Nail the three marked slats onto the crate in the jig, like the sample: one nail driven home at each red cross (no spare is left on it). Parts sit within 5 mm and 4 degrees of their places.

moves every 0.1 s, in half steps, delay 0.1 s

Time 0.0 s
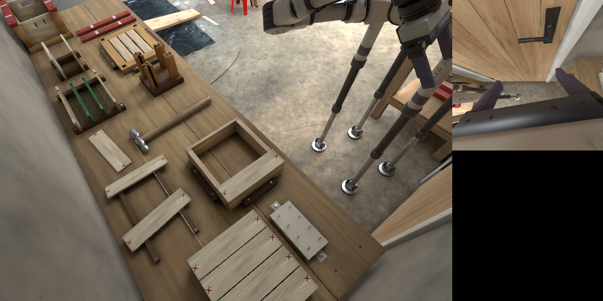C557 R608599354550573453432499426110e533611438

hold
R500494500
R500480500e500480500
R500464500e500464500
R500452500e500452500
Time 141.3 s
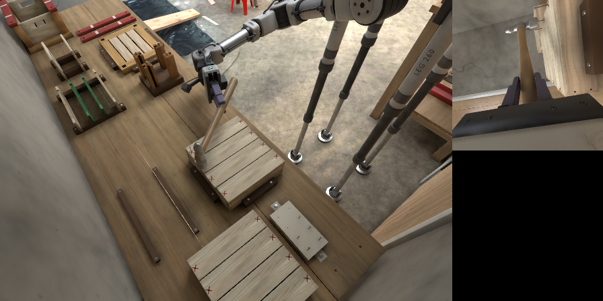C557 R489636372530498405498600497030e546632480

R506468502484500506500e507512497
Re504512495
Re502508497
Re502508497
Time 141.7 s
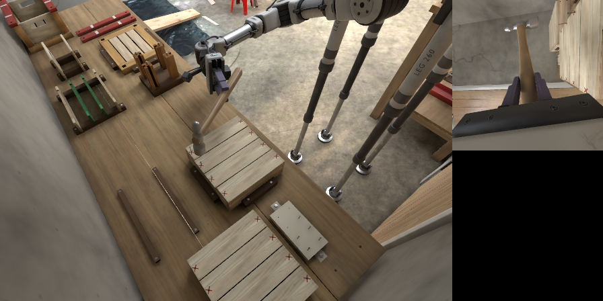C557 R491626372530490405492599487029e548632481

Re502508497
Re504510495
hold
R500496500494500501500
hold
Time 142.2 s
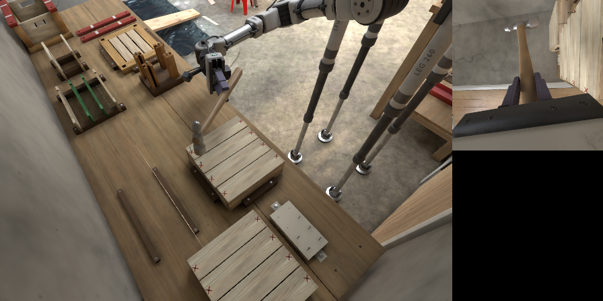C557 R491626372530490405492599487029e548632481

R499496504
R496494509
R493492517494502501500
R488492523494504501500
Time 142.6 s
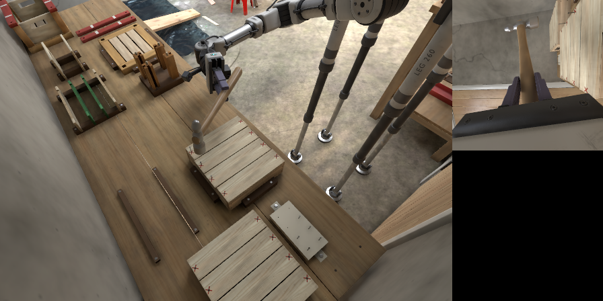C557 R491626373530489405492599486029e548632481

R486490529494506501500
R484490533494506501500
R484488533494506501500
R484488533494506501500
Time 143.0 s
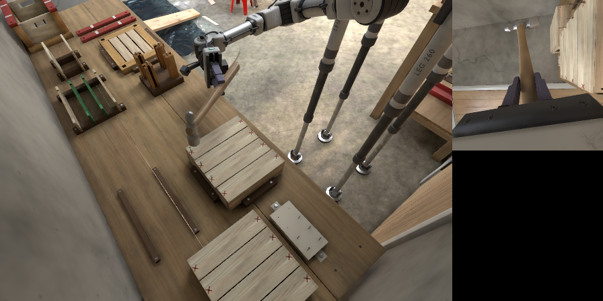C557 R488625378527488404492599486029e550631483

R485490528
R487492525497504500500
R490492520
R495492514494502501500
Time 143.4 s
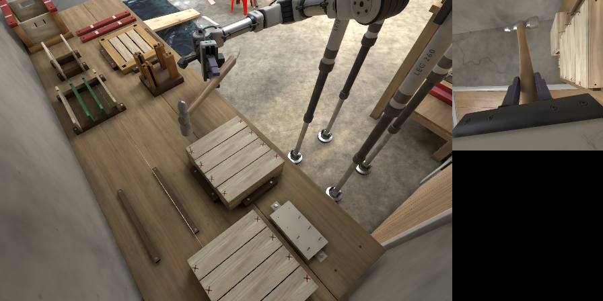C557 R485623384524488404492599486029e551630484

R498496506
R499498502
hold
hold
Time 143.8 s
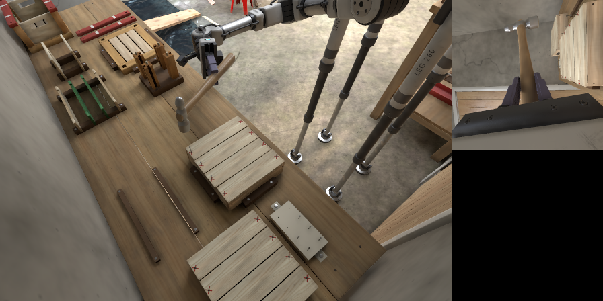C557 R484623386523488403492599486029e552630484

R500496500496502502500
hold
R500496500496500502500
hold
R504492498493500503500
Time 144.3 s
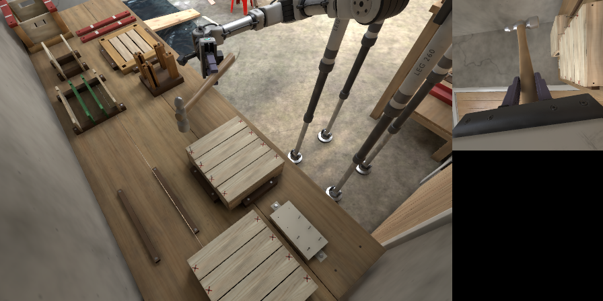C557 R484623386523488403492599486029e552630485

R511464495484504508500
R515454489481508509500
R504562481516506492500
R487672481549502473500
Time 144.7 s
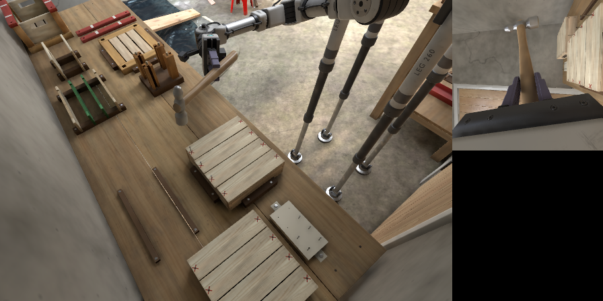C557 R486618384519483403489597481029e554632484

R487610488530500482500
R500462497484500508500
R506408499474500516500
R508420503474500516500
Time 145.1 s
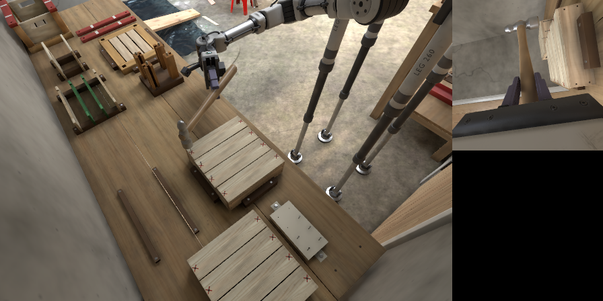C557 R484630382518495402496600494029e553631485

R504462501483500507500
hold
hold
hold
hold
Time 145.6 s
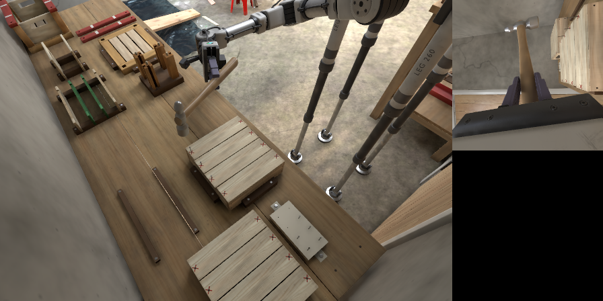C557 R485623382519488403492599486029e554633484

R509452509483500510500
R514434515477500511500
R498556503514500491500e496480509
R477692488555500468500e469450512
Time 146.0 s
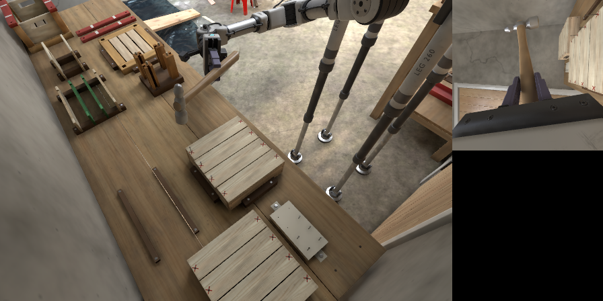C557 R486616384520481404488597479029e555634484

R482626487537500480500e476470505
R501450496483500510500e504514495
R518354506461500524500e520526497
R519362514462500522500e519526494
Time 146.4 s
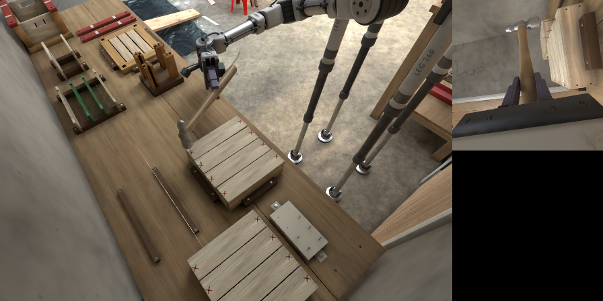C557 R484629382519492402495599491030e552630485

R500532503508500496500e502500501
R477682488553500471500e475468504
R482624487536500481500e479478502
R501456496486500509500e502512494
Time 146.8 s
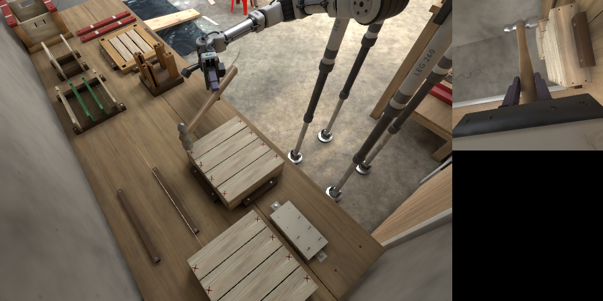C557 R483639382519502402501600503031e552629485

R510402497474502516500e511516498
R507422500479500512500e508512496
R503466502e504512495
hold
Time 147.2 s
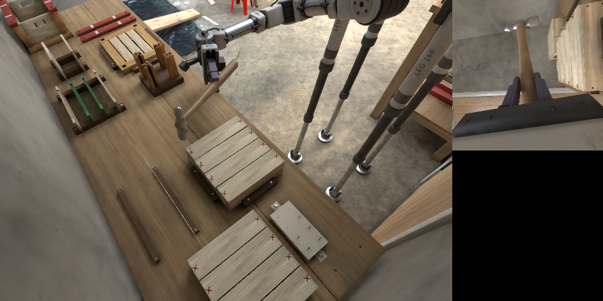C557 R484625382519490402493599488029e552631484

hold
R501496498493500503500
hold
hold
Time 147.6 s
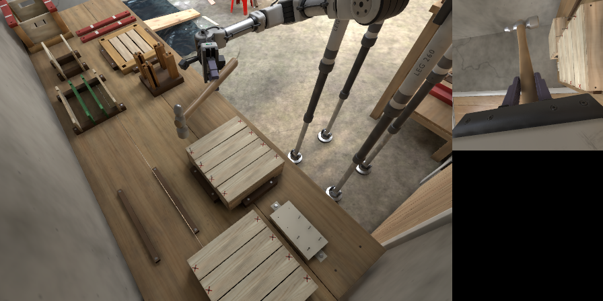C557 R484624382519489402493599488029e552631484

hold
R509450511480500510500
R516434519474500516500
R498556506511500495500
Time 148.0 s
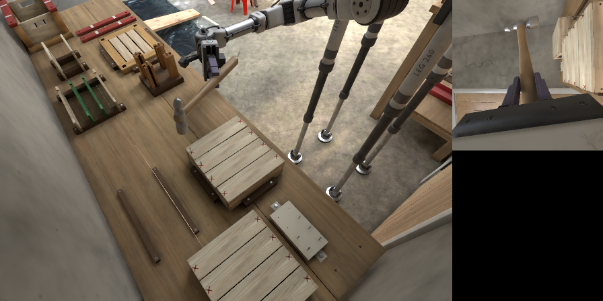C557 R485619383520484403489598481029e553632484

R477692488554500470500
R479626488535500479500
R499458494486500509500
R510398497474502516500
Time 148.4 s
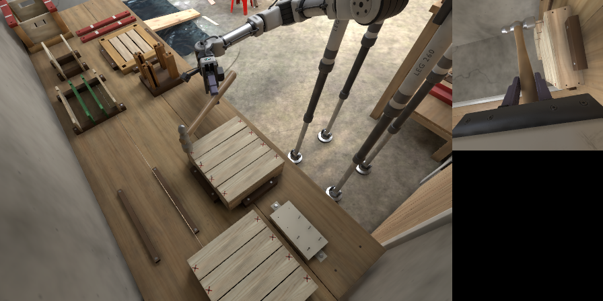C557 R483638382520498402499600497030e551631484

R509418501475500514500
R503464502
R500486500492500504500
hold
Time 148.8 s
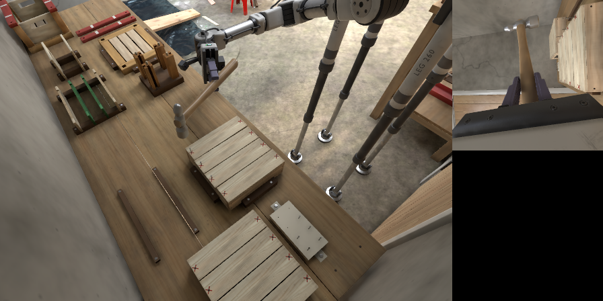C557 R484624382520489403492599487029e552633483

hold
hold
R516446509477498511500e510508500
R526424516472496515500e516514499
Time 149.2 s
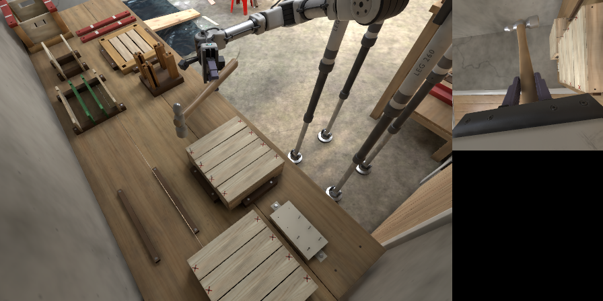C557 R484624382520488403491599486029e552633483

R499556504512498494500e496488505
R465706490558500468500e464462501
R471636489538500478500e473474500
R504446495483500510500e505516494
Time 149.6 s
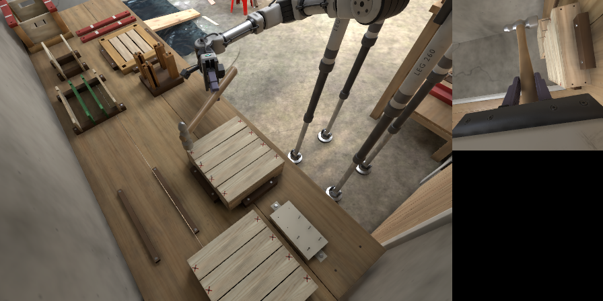C557 R482640382521502402500600502031e551630484

R529342504455502524500e530532499
R533350516454500526500e531536495
R498534506505500496500e501504498
R464696491554500470500e464468499
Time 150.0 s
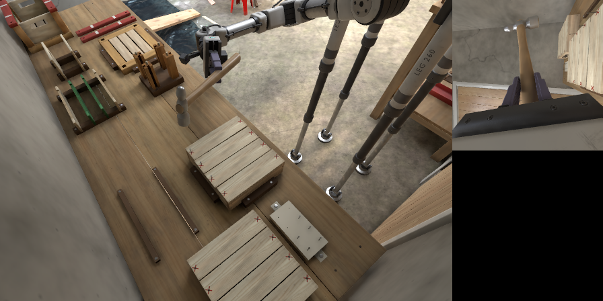C557 R487617383522481404487597478029e554633484

R472634487538500478500e472478497
R502454494487500508500e504512495
R516394494471502516500e517518500
R513418502474500516500e512518497
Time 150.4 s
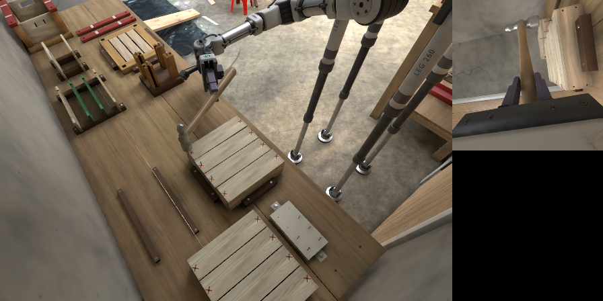C557 R483631381521495402495600493029e550631483

R504468501e507518493
R500488500493500503500e504510495
Re504508495
R502496501
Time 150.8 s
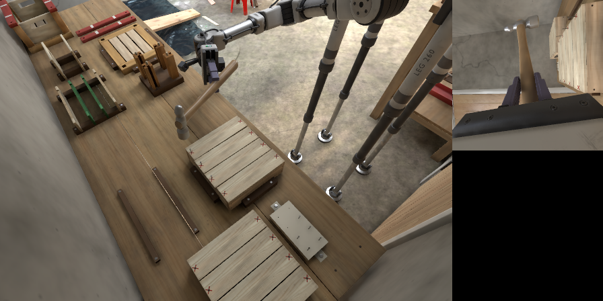C557 R484625381521489403491599487029e551632483

hold
hold
hold
R513444512479500509500
R520424520473500513500
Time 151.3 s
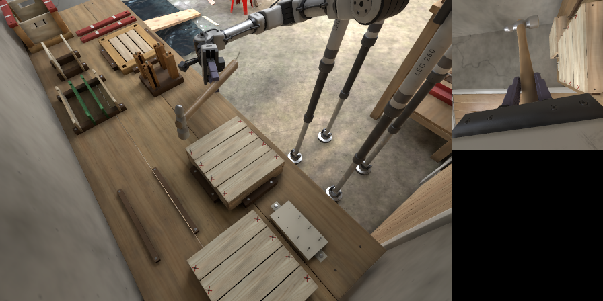C557 R484625381521489403491599486029e552632483

R497558508513500492500
R465706490558500468500
R472636487538500478500
R505446494482500512500
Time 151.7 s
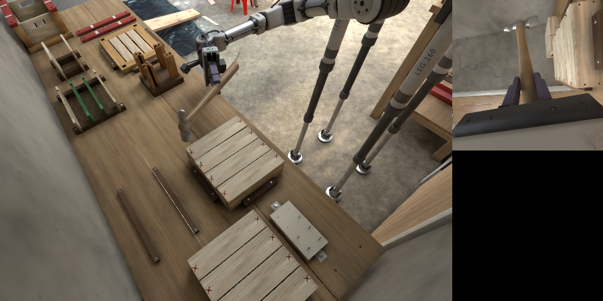C557 R483636382520498402498600498029e551631484

R529342504457500526500
R532348518454500526500
R497532508502500497500
R465696490552500469500e463462503
